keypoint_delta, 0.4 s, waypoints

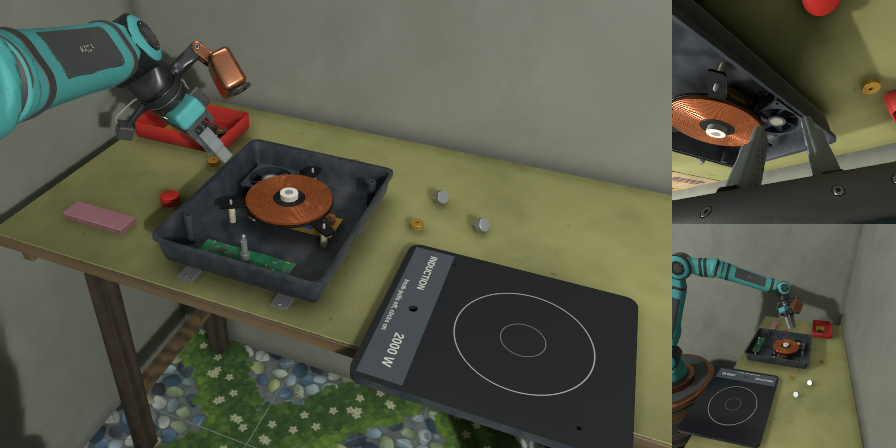R -193 545 941, 49 85 20, -60 15 79, 36. Base. Camera 639, 1 59 80, 100 -1 0

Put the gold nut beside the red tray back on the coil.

R516489563453529511418527466 B500500500
